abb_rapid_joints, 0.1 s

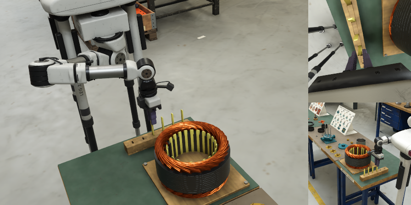R joints 62 105 -83 139 -75 84 -16, 548 50 914, 0 0 -100, 100 5 0, 18. Torso joints 593. Base. Camera 1635 -278 1725, -80 25 -54, 37 92 -11
MoveAbsJ [62.2,104.7,-82.9,138.8,-74.9,83.8,-16.1], vmax, fine, tool0;
g_MoveTo 18.4;
Set_torso [592.7];
Set_base [0.0,0.0,0.0];

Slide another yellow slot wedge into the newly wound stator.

g_MoveTo 0.0;
Set_base [-0.1,0.0,0.0];
